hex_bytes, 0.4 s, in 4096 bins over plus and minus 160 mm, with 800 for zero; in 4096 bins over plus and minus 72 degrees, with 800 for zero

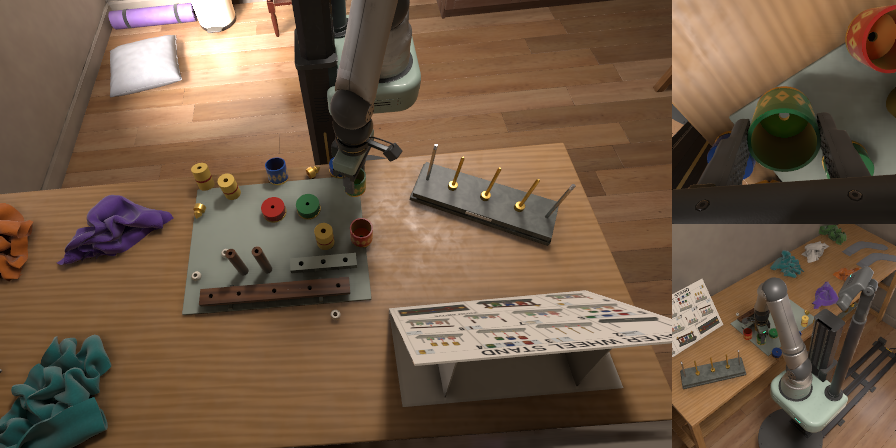R -4 736 505, 0 100 0, -41 0 -91, 51. Base. Camera 833, -6 88 47, 100 6 0

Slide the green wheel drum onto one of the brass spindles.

BDF6E15BF800800800A75800800800
